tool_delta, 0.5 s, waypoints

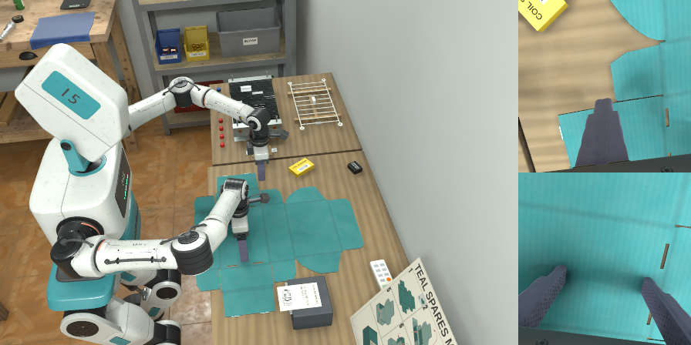R -117 1197 918, 1 100 0, 10 0 -99, 100. L -53 1157 1189, -1 100 -1, 10 0 -100, 0. Base. Camera 1212, -4 69 72, 100 5 0

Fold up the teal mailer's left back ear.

R499501511500500500500 L519501543500501499500 B500500500
